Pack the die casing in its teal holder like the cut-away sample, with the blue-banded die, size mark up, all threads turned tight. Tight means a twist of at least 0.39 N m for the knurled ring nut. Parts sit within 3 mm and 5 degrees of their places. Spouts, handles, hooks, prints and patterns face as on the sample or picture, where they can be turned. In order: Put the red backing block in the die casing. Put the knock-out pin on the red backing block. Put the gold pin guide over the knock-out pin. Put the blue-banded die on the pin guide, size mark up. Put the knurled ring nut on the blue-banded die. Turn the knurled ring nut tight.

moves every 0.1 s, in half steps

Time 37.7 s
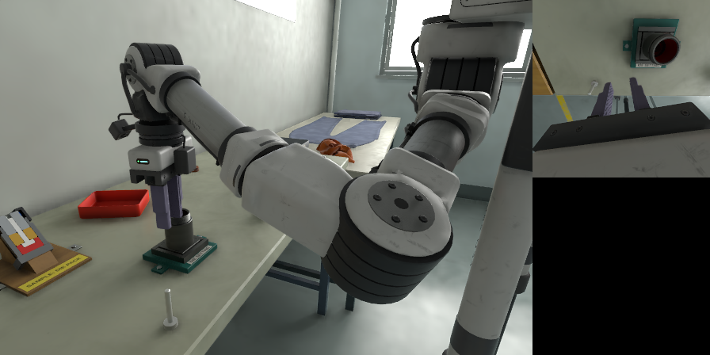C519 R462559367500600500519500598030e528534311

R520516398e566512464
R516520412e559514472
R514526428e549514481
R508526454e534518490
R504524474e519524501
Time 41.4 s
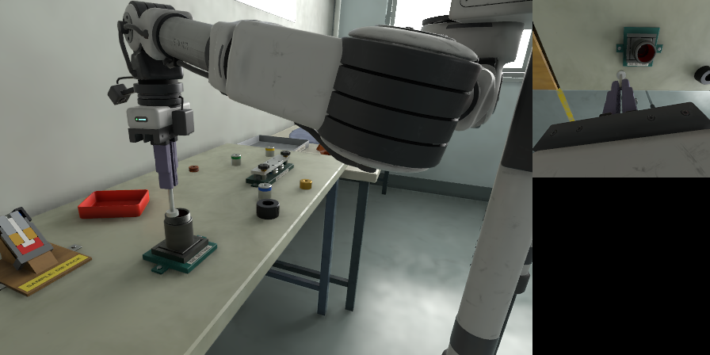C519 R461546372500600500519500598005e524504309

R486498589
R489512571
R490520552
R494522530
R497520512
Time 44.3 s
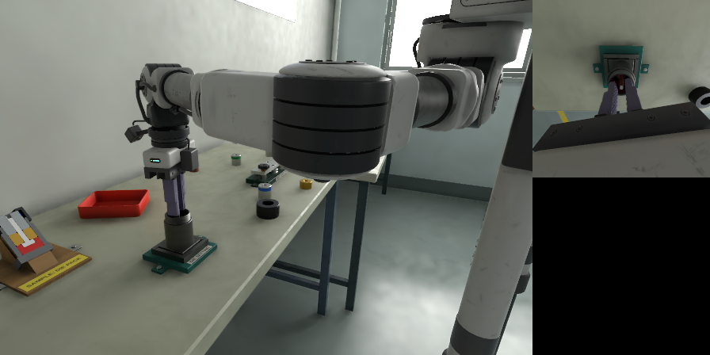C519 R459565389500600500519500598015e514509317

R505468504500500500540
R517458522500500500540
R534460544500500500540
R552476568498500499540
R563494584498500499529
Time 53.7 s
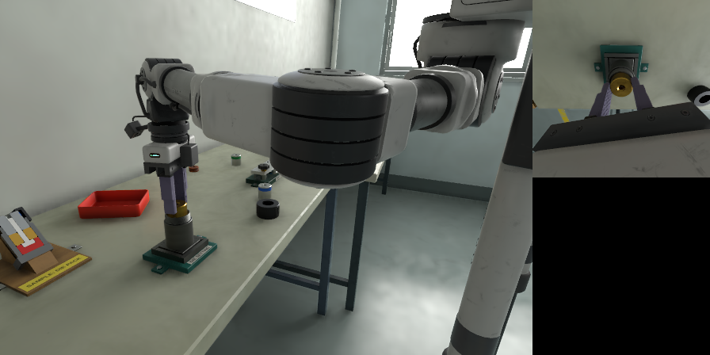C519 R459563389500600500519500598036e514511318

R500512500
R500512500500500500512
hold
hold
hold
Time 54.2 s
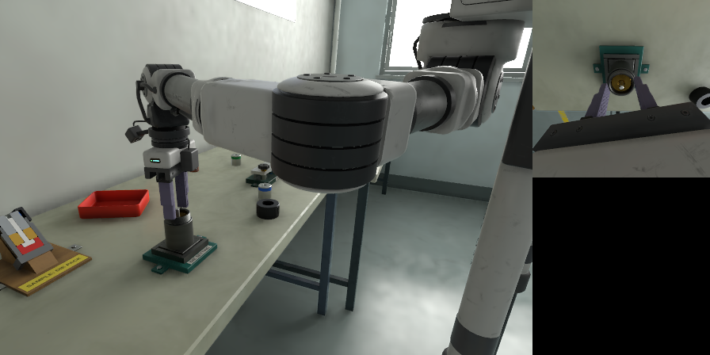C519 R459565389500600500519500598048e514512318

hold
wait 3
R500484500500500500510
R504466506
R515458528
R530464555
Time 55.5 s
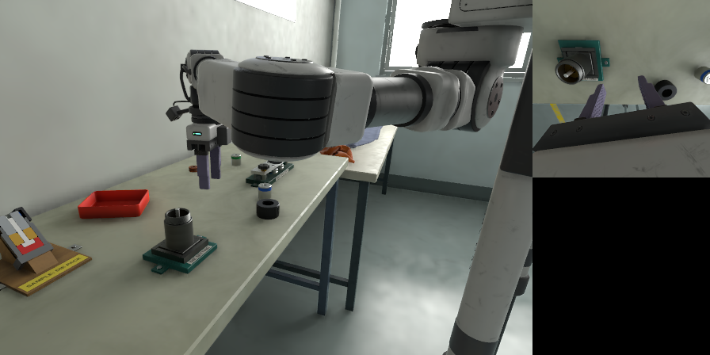C519 R473559415500600500519500598058e503508330

R559510606e455510575
R559512606
R559512606
R561512606
R559510606
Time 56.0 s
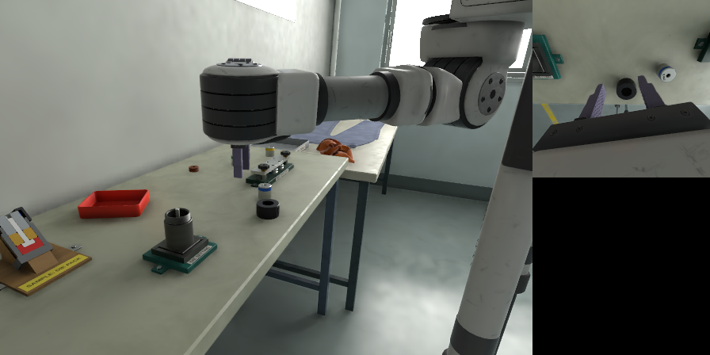C519 R488561441500600500519500598058e492509351

R557516600
R551522592
R540532572
R527540550
R517540528
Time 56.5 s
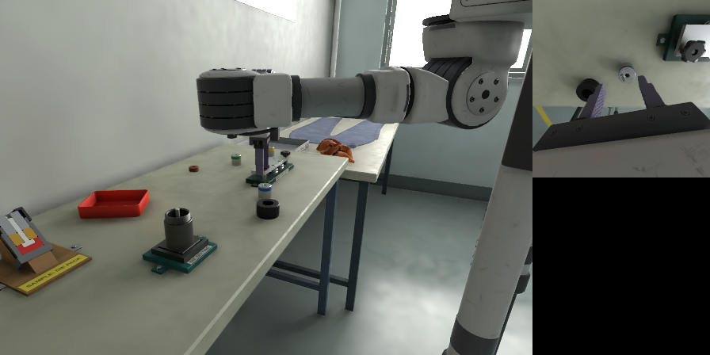C519 R499568462500600500519500598058e488512372

R508532512e500522511
R501518503e501516503
R500506500
hold
hold
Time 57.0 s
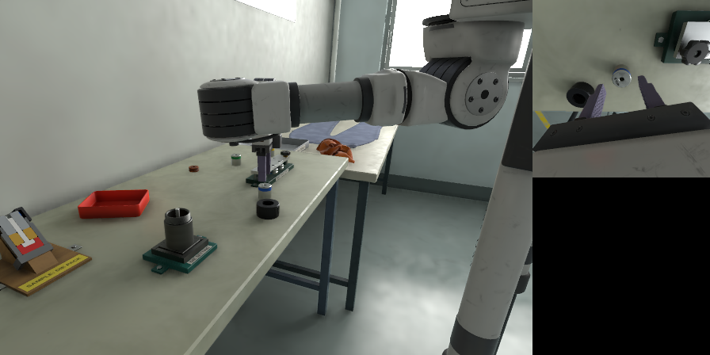C519 R500572464500600500519500598058e488515374

hold
R500514500
R502528501
R502538501
R502538501
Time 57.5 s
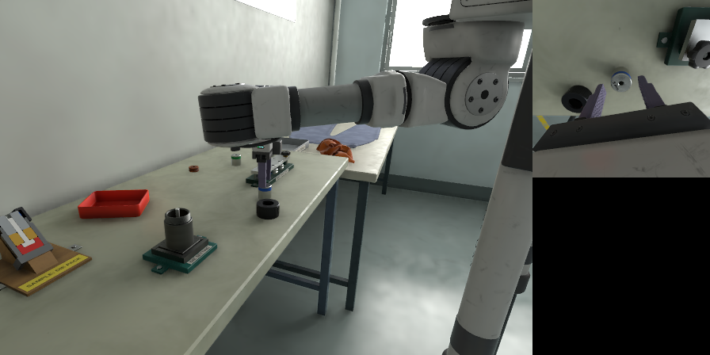C519 R501577464500600500519500598058e488517374

R501530498
R500520500
R500510500
R500504500
hold
R500500500500500500460
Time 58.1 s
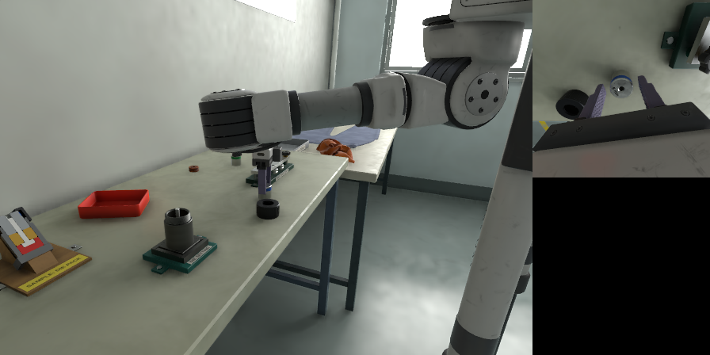C519 R501582464500600500519500598058e488519374

R500500500500500500460
R500502500500500500460
R500502500500500500460
R500500500500500500460
hold
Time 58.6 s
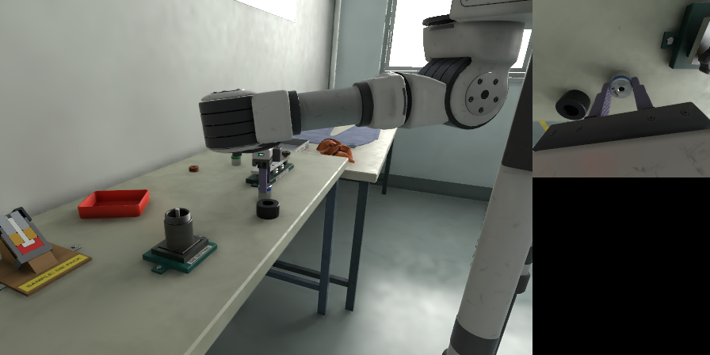C519 R501582464500600500519500598036e488519374

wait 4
R500484500500494500500
R500464500500488500500
R500436500500480500500
R499416497500474500500e497466501
R493400491500470500500e499462493
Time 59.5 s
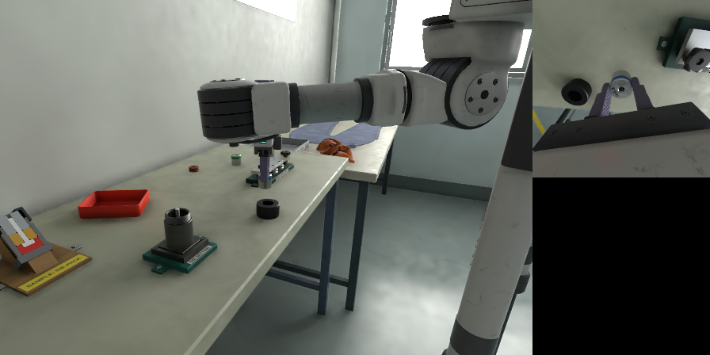C519 R501571463500600500507500600036e488514374

R487396478500470500500e500454478
R474410453500472500500
R460432428500472500500
R450460411500472500500
R444482404500470500500
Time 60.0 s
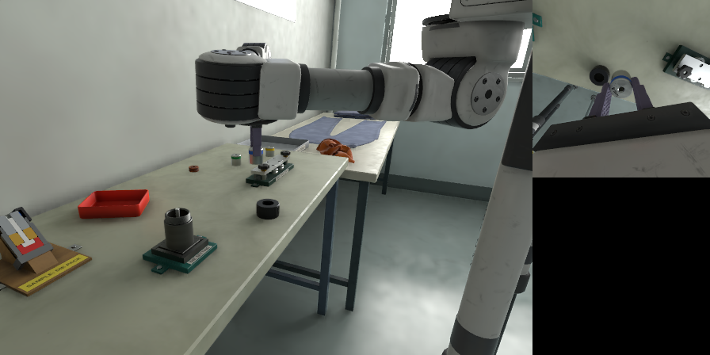C519 R495552453500600500484500599036e490505360

R443494400498470499500
R443494400498470499500
R445494400499472502500
R443494401499472502500e543490416
R443494400500472500500e547472422
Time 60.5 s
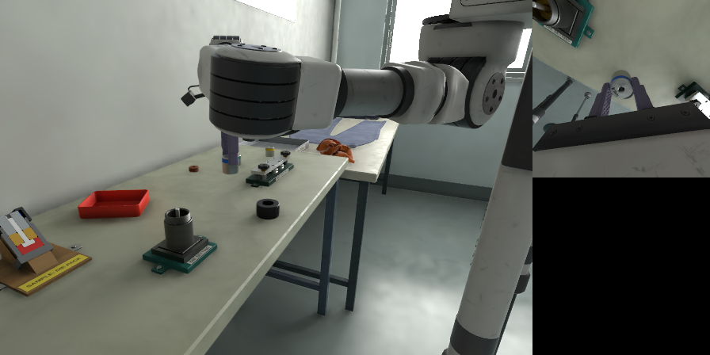C519 R479551425500600500457500590036e499505337

R443492400500470500500e548472429
R443492400500470500500
R445494402500472500500
R447496407500472500500
R452500416500470500500
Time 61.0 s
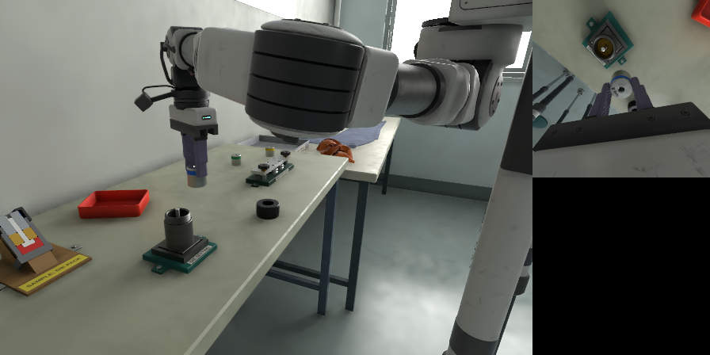C519 R465550400500600501436500577036e510502322

R462510433498470499500
R472518452497472501500
R485522472499478502500
R494518489500484500500
R499510497500490500500
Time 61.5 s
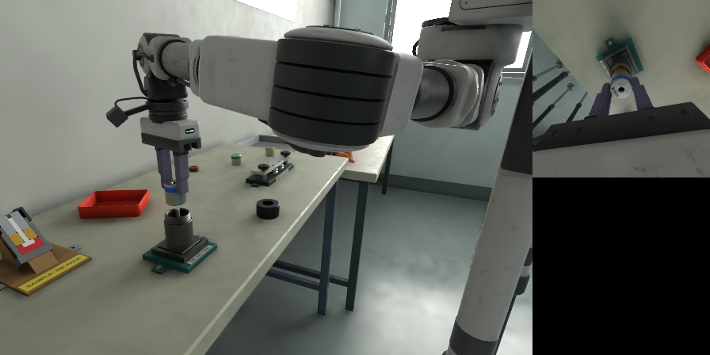C519 R459554389500600500421500561036e514504318

R500502500
hold
hold
hold
R500500500
R500506500
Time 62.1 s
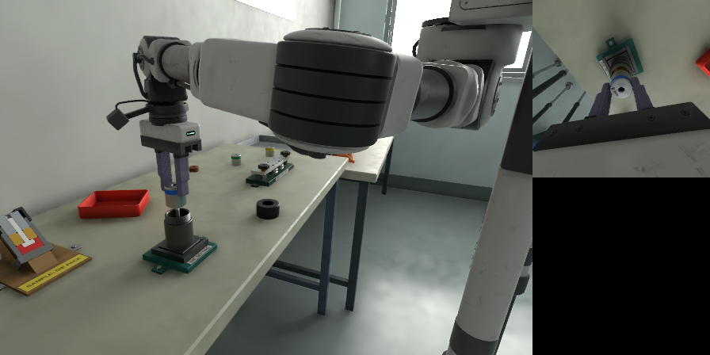C519 R459555389500600500420500560036e514504318

R500510500
R500510500
R500510500
R500510500
R500510500
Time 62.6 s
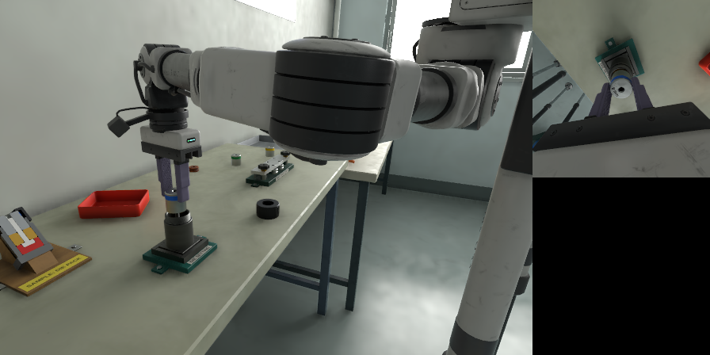C519 R458558389500600500420500560036e514505317

R500510500
R502510501
R502510501
R500510500
R498510499
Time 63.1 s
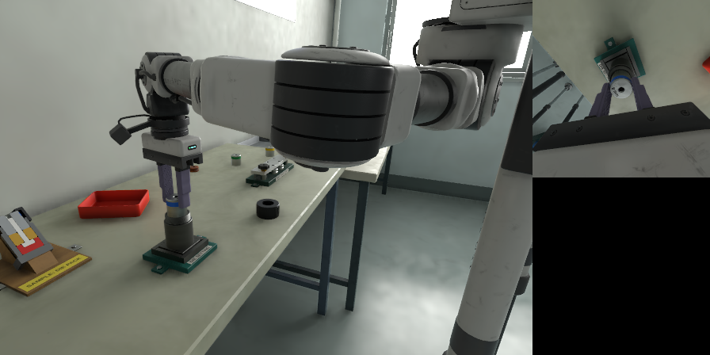C519 R459561389500600500420500560036e514507317

R500510500
R500510500
R500510500
R500510500500500500511
R500506500
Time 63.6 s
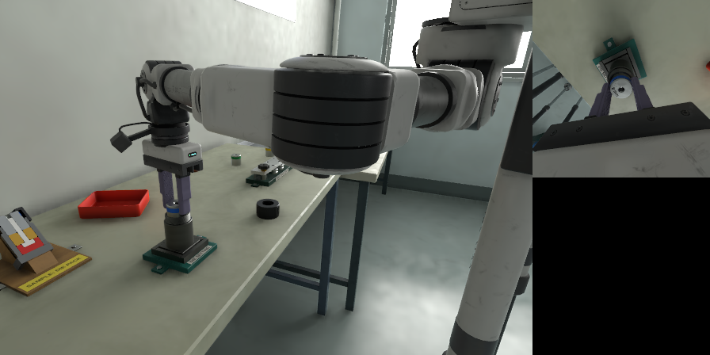C519 R459564389500600500420500560036e514508317

R500502500
hold
hold
hold
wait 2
R500484500500486500532
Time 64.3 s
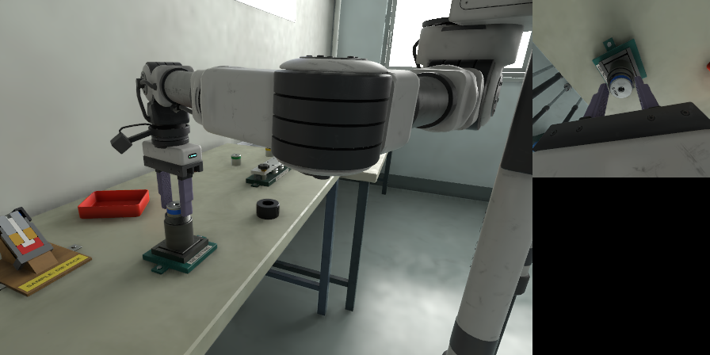C519 R459564389500600500420500560047e514508317

R503470503500470500500
R518460520500450500500
R537464541500436500500e493484508
R558482560500428500500e484492517
R570500573500426500500e481500520
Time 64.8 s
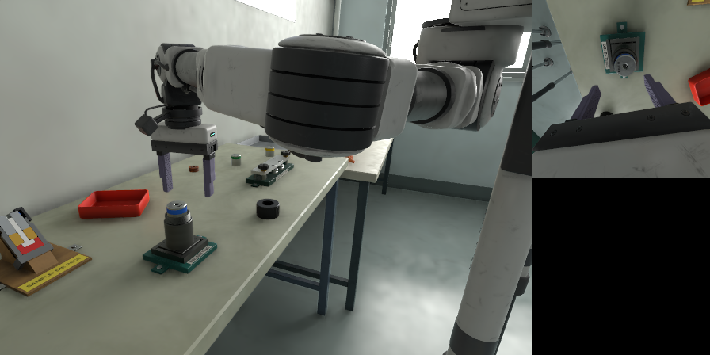C519 R465557396500600500402500520079e513505319

R574512579500426500500e473504530
R576516578499426497500e469506535
R576514578501424498500e468498541
R576518578500424500500e465502544
R576516580500426500500e462500552
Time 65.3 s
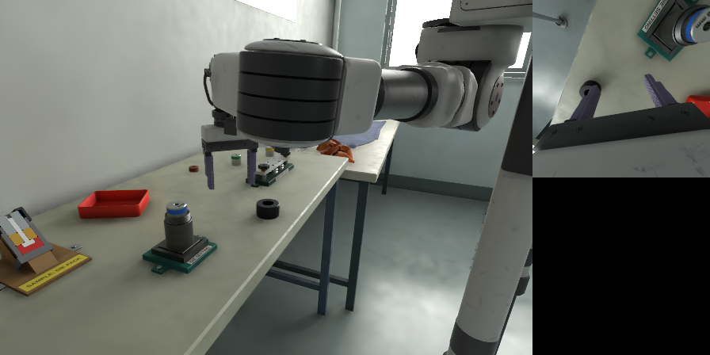C519 R482560414500600500407500463079e505505328

R574512579500426500500e459500559
R570526573500426500500e461504564
R562532566500424500500e465512561
R547544549500424500500
R530544532500428500500
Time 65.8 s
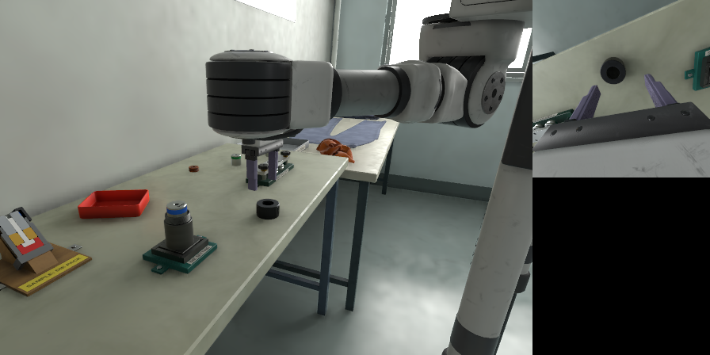C519 R499566432500600500448500415079e496507343

R516544515500440500500
R506532507500456500500
R502516501500474500500
R500506500
hold
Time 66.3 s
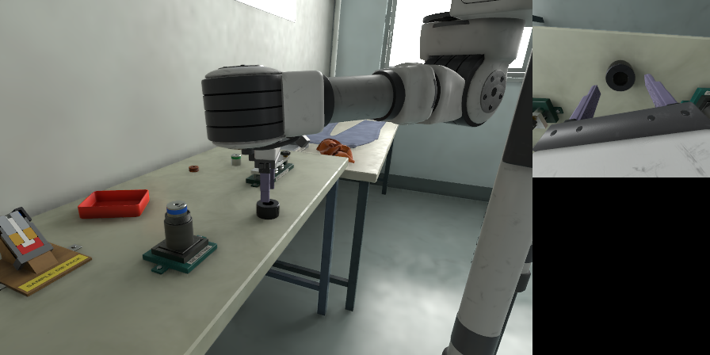C519 R502574435500600500485500401079e495510345

hold
R500508500
R502520501
R504532501
R502540501
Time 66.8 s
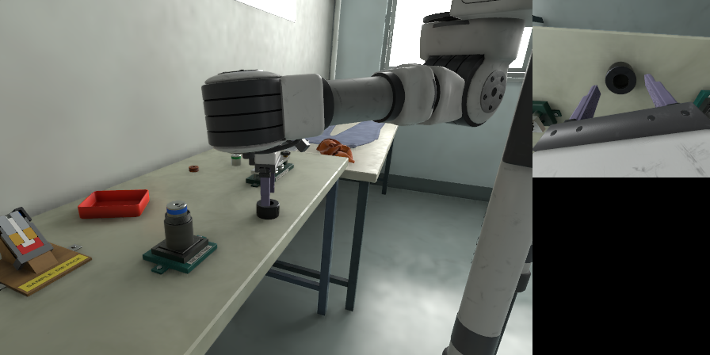C519 R503578435500600500485500401079e495512346

R502538501
R500532500
R500522500
R499514502
R500506500
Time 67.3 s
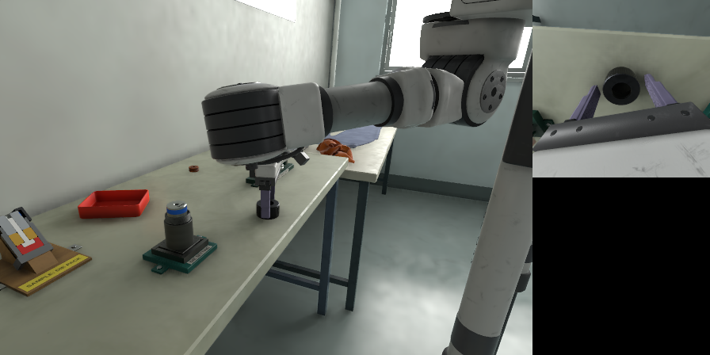C519 R503585436500600500485500401079e495515346

hold
hold
R500500500500500500460
R500500500500500500460
R500502500500500500460
hold
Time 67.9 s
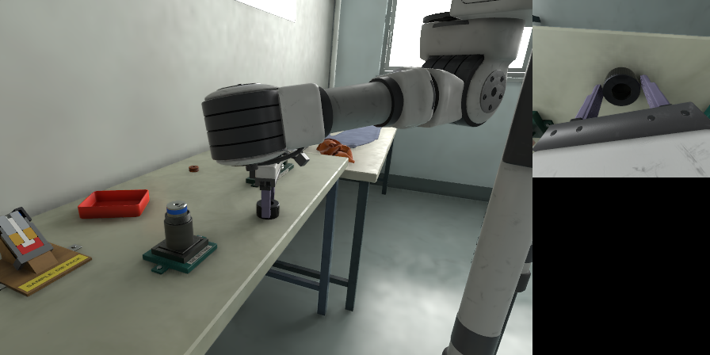C519 R503585436500600500485500401059e495516346

R500500500500500500460
R500500500500500500490
R500500500500500500490
R500500500500500500490
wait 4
R500482500500488500500
R500462500500472500500
R500436500500454500500
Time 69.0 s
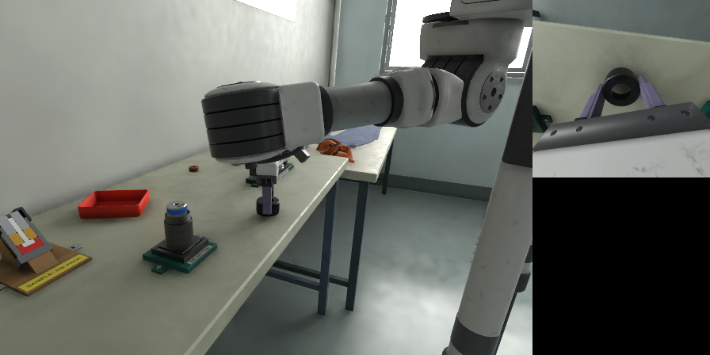C519 R503582436500600500493500400057e495514346

R498416499500444500500
R492398493500436500500e503462488
R483392482500434500500
R464406462500434500500
R443426443500436500500
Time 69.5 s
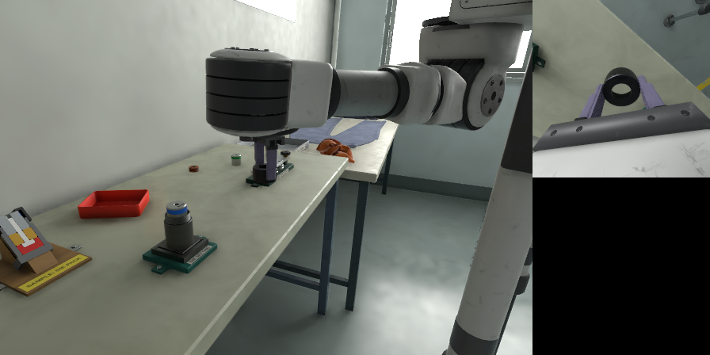C519 R499558432500600500545500411057e497504341

R429458426500436500500
R421480417498434499500e542494433
R419492413498434499500
R416494414500434500500
R416494414499436502500
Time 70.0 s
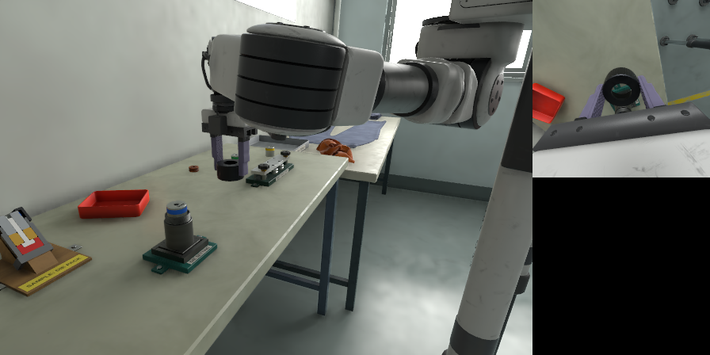C519 R480552412501600500587500450057e507502325

R418494415499436502500
R423496419497436501500
R430500427498434499500e519500480
R446510442500434500500e512510487
R459520458499438502500e508512490
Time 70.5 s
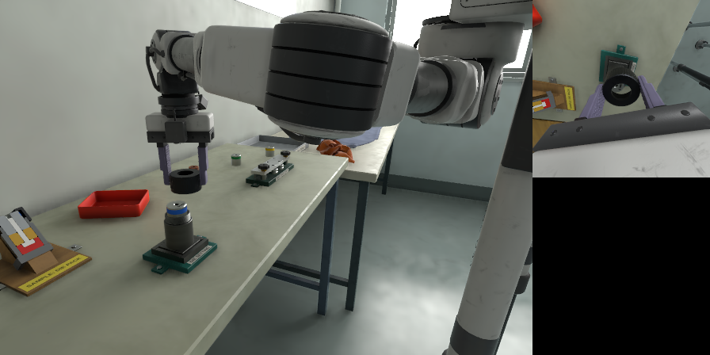C519 R463552394501600500600499499057e513501318

R477522476499448502500e503504497
R489520489500462500500e504506495
R497512497500480500500
R500504500
hold
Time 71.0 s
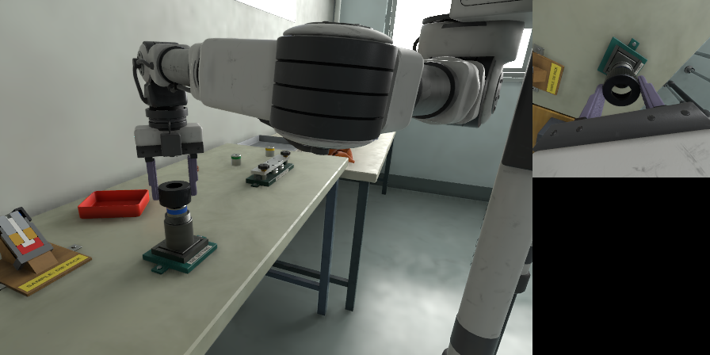C519 R459557389500600500594500533057e514503317

R500498500500500500500
R500498500
R500504500
R500512500
R500520500
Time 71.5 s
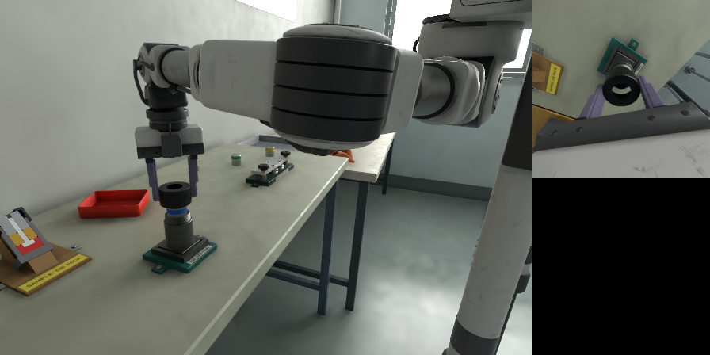C519 R459558389500600500594500533057e514503317

R500522500
R502522501
R500518500
R500514500
R500510500
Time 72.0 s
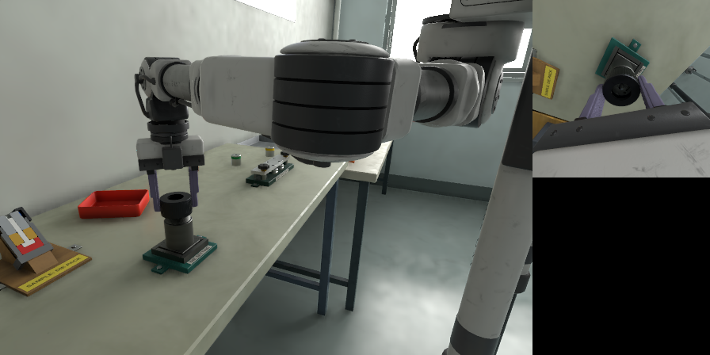C519 R459563389500600500594500533057e514506317

R500506500
hold
hold
R498498499500506500500
R498500499500538500500
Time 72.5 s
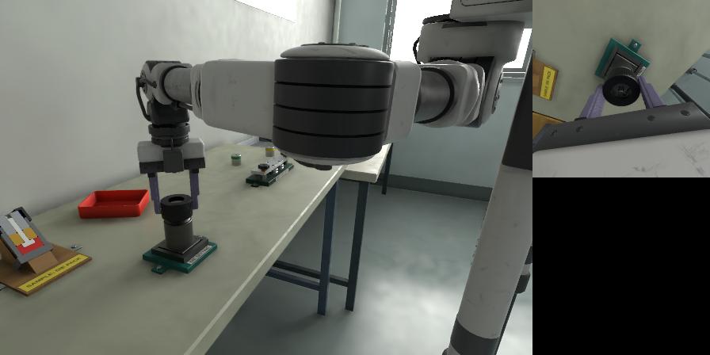C519 R459564389500600500595500532057e514506317

R498502499500574500500
R498504499500596500500
R498506499500600500500
R498504499500602500500
R498504499500602500500
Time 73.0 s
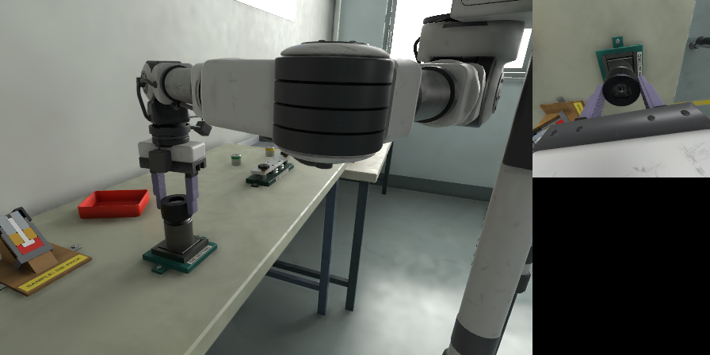C519 R459564389500600500591500459057e514506317

R498504499500602500500
R498504499500600500500
R496502499500600500500
R496504500500602500500
R496504500502602501500
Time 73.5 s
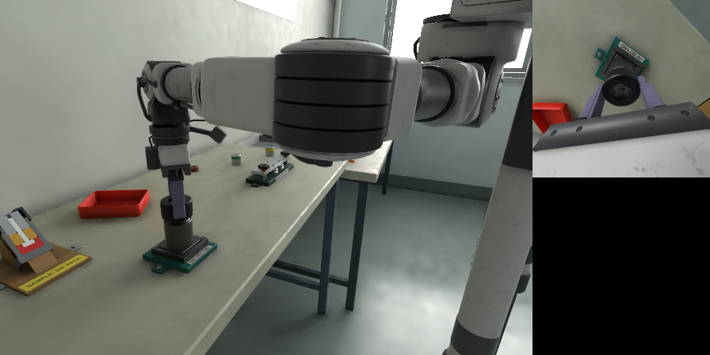C519 R459564389500600500536500407057e514505317

R497504501502602501500
R497502501502602501500
R497502501503602499500
R497504501501602498500
R497504501503602499500
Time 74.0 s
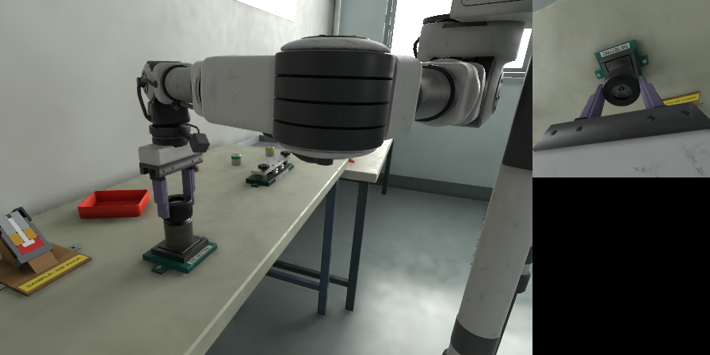C519 R459564389500600499444499417057e514505317

R497504501503600499500
R497504501503600499500
R497502503501602498500
R499504504501602498500
R499504502503602499500
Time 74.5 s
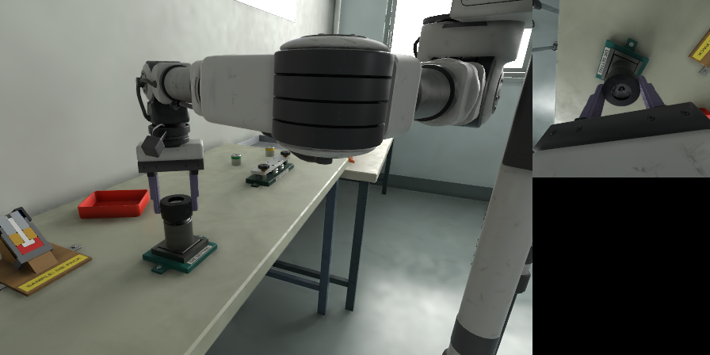C519 R459564389500600499401500489057e514505317

R499504502503602499500
R499504502501602498500
R499504502501602498500
R499504502501602498500
R499502502501602498500
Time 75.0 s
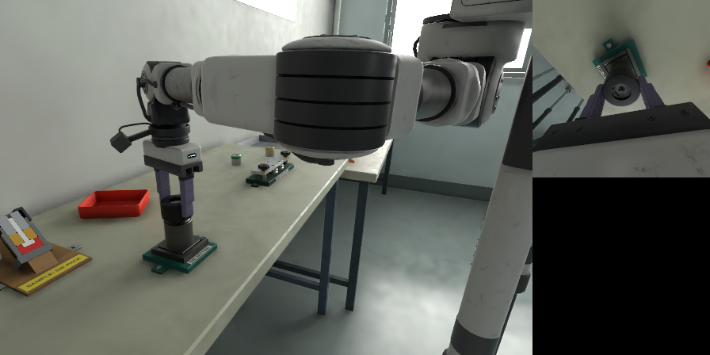C519 R459564389499600500427499569057e514505317

R499502502501602498500
R499504502501602498500
R499504502501602498500
R499504502501600498500
R500504500500600500500
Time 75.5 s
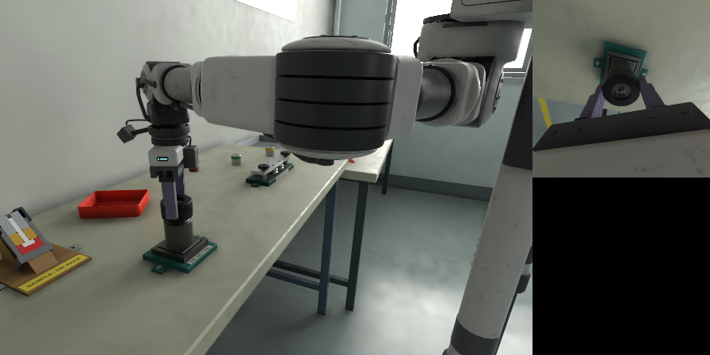C519 R459564389500600500497500600057e514505317

R500504500500602500500
R500504500498602499500
R500504500500588500514
R500504500500558500500
R500504500498530499500
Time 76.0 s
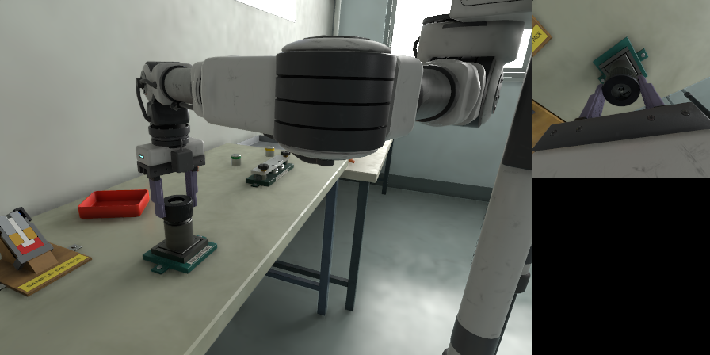C519 R459564389500600500572500569057e514505317

hold
R500502500500504500500
hold
hold
hold
hold
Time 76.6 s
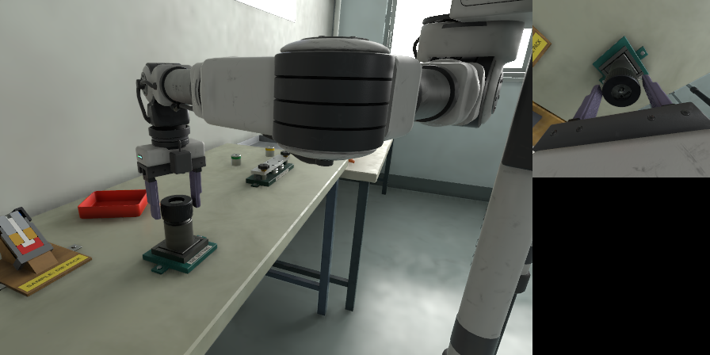C519 R459565389500600500576500565071e514505317

R500500500500454500500
R500500500500408500500
R500500500498382499500
R500500500498380499500e500500500
R500500500500378500500
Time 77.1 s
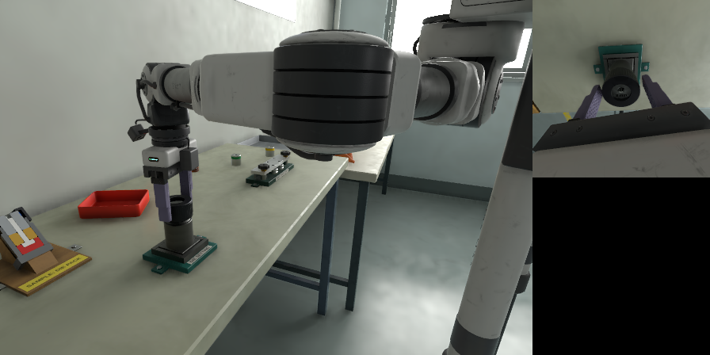C519 R459565389500600499515500599071e514504317

R500500500500378500500
R498498499500380500500
R500500500500380500500e500498500
R500500500500380500500
R500500500500378500500
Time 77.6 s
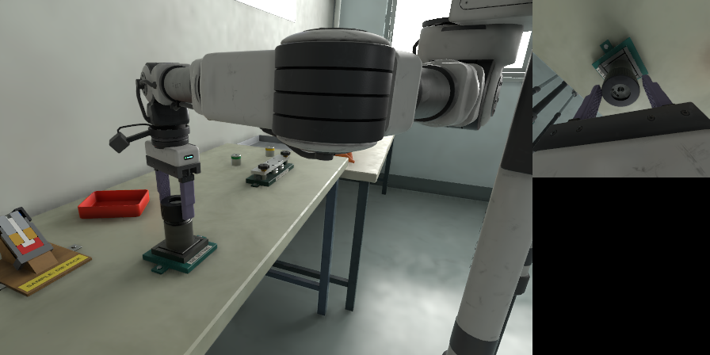C519 R459564389500600500422500562071e514504317

R500502500500378500500e500498500
R500500500500380500500
R500500500498380499500
R500500500498380499500e500496500
R500500500500380500500
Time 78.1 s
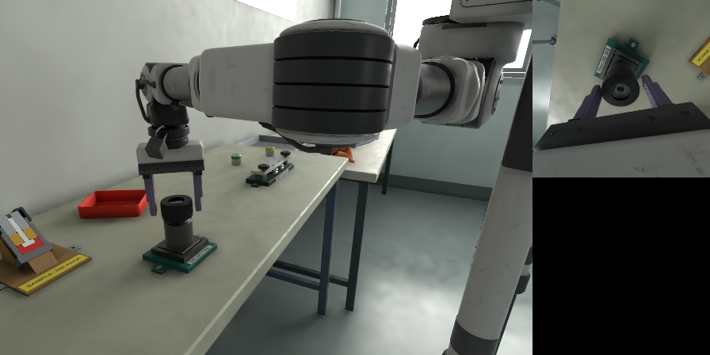C519 R458565389500600500407500464071e514502318

R500500500500380500500
R500500500500378500500e500498500
R500500500500378500500
R500500500500380500500
R500500500498380499500
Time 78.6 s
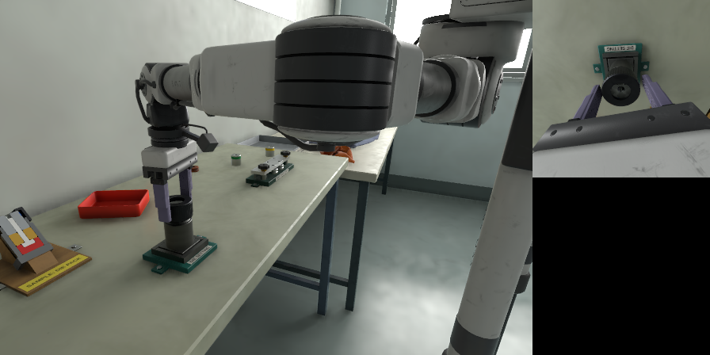C519 R459565389500600500485500401071e514502317

R500500500498380499500
R500500500498378499500e500498500
R500500500500378500500
R500500500500380500500
R500500500498380499500
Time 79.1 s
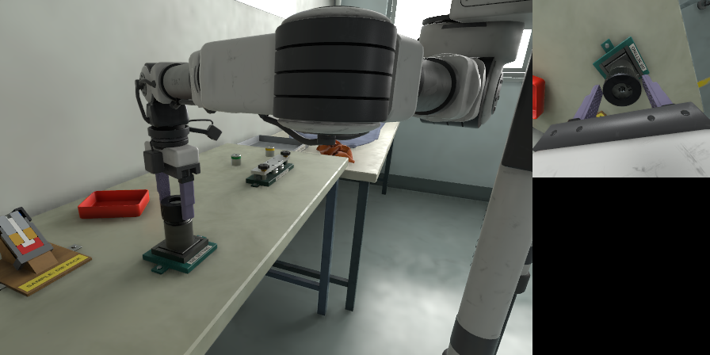C519 R458565389500600501578500437071e514500317

R500500500498380499500
R500500500498380499500e500498500
R500500500500386500460
R500500500500420500460
R500500500500458500460
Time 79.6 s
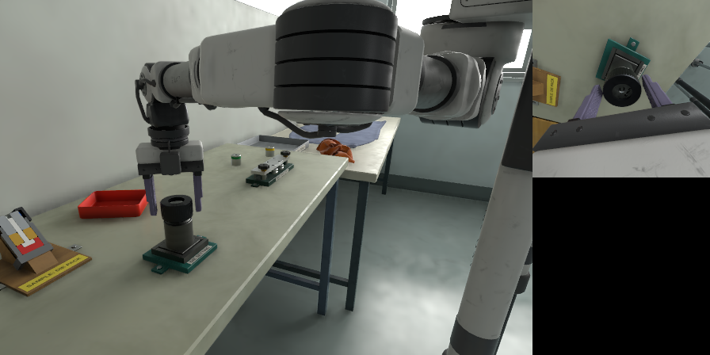C519 R459565389500600500596500527071e514499318

R500500500500486500500
R500500500500496500460
R498500499500500500490
R498500499500500500490
R498500499500500500490
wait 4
R498500499500546500500
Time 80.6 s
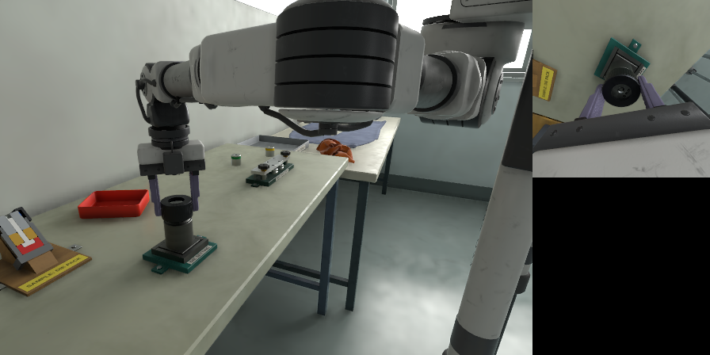C519 R459565389500600500595500532057e514499318

R498500499500592500500
R498500499500620500500
R498500499500622500500
R498500499502622501500
R498500499502622501500
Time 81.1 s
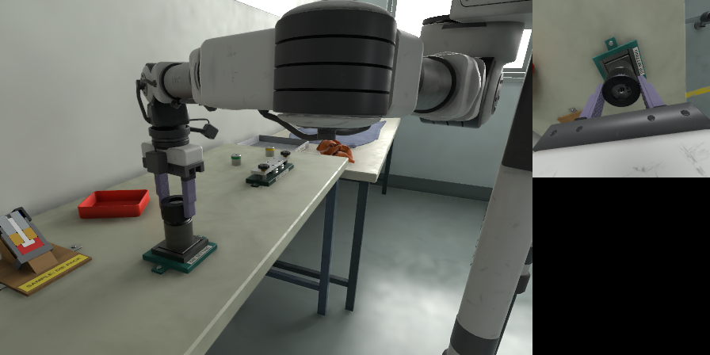C519 R459565389500600500578500437057e514500318

R497500501502622501500
R497500501502622501500
R497500501502622501500e501512498
R497500501503624499500
R497500501503624499500
